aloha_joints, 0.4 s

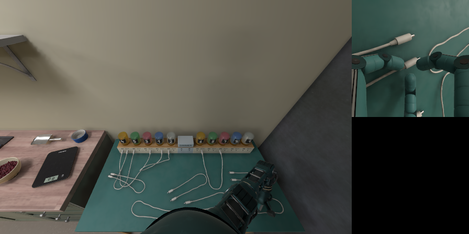R joints 38 41 41 -30 -101 -118, 363 -265 20, -36 46 -81, 43 86 29, 22, tips 0 -20 136, 17 10 136, -17 10 136. Torso joints 720. Base. Head 17 43. Camera 109 25 801, 70 22 -68, 30 -96 0
[0.663, 0.711, 0.723, -0.531, -1.770, -2.065, 0.15, 0.000, -0.020, 0.136, 0.017, 0.010, 0.136, -0.017, 0.010, 0.136, 0.720, 0.000, 0.000, 0.000, 0.300, 0.748]

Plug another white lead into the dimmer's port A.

[0.663, 0.745, 0.586, -0.523, -1.682, -2.012, 0.15, 0.000, -0.020, 0.137, 0.017, 0.009, 0.137, -0.017, 0.010, 0.136, 0.720, 0.000, 0.000, 0.000, 0.298, 0.748]
